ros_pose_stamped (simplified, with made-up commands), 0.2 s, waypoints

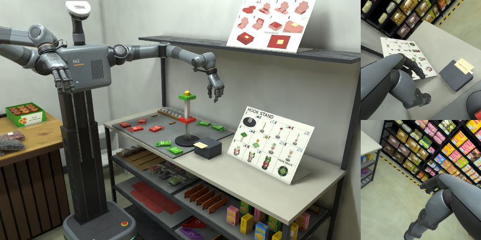R 525 -303 520, 0 0 -100, 100 0 0, 96, tips 17 -13 122, 29 106 123, 6 107 125, -18 107 121. L 589 517 320, -20 9 -98, -97 11 21, 22, tips 17 -20 124, 26 -72 125, 6 -44 75, -13 -40 67. Base. Camera 1685 -734 806, -69 63 -35, 67 74 -1
right_pose: {position: {x: 0.5249, y: -0.3033, z: 0.5202}, orientation: {x: -0.707, y: -0.707, z: 0.000, w: 0.000}}
right_gripper: {position: 0.0960}
right_thumb: {thumb_x: 0.0168, thumb_y: -0.0127, thumb_z: 0.1219}
right_index: {index_x: 0.0291, index_y: 0.1060, index_z: 0.1235}
right_middle: {middle_x: 0.0056, middle_y: 0.1070, middle_z: 0.1246}
right_ring: {ring_x: -0.0180, ring_y: 0.1068, ring_z: 0.1211}
left_pose: {position: {x: 0.5886, y: 0.5175, z: 0.3201}, orientation: {x: 0.661, y: -0.742, z: -0.100, w: 0.045}}
left_gripper: {position: 0.0217}
left_thumb: {thumb_x: 0.0170, thumb_y: -0.0199, thumb_z: 0.1238}
left_index: {index_x: 0.0258, index_y: -0.0724, index_z: 0.1251}
left_middle: {middle_x: 0.0056, middle_y: -0.0437, middle_z: 0.0754}
left_ring: {ring_x: -0.0131, ring_y: -0.0401, ring_z: 0.0672}
base: {forward: 0.0000, left: 0.0000, turn_left: 0.000}

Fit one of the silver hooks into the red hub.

right_pose: {position: {x: 0.5245, y: -0.3033, z: 0.5202}, orientation: {x: -0.707, y: -0.707, z: 0.000, w: 0.000}}
left_pose: {position: {x: 0.5866, y: 0.5571, z: 0.2810}, orientation: {x: 0.730, y: -0.672, z: -0.116, w: 0.038}}
left_gripper: {position: 0.0216}
left_thumb: {thumb_x: 0.0170, thumb_y: -0.0203, thumb_z: 0.1238}
left_index: {index_x: 0.0260, index_y: -0.0726, index_z: 0.1251}
left_middle: {middle_x: 0.0056, middle_y: -0.0437, middle_z: 0.0758}
left_ring: {ring_x: -0.0131, ring_y: -0.0401, ring_z: 0.0663}
